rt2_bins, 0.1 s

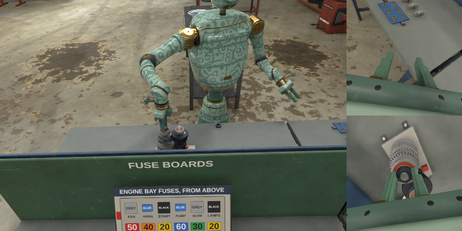R 443 -561 228, 0 0 -100, -79 61 0, 29. L 429 332 128, 74 36 -57, 45 -89 2, 45. Base. Camera 1369 -845 1018, -75 27 -60, 38 93 -5

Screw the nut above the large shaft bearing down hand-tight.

0 128 128 128 128 128 88 255 128 128 128 128 128 128 151 128 128 128
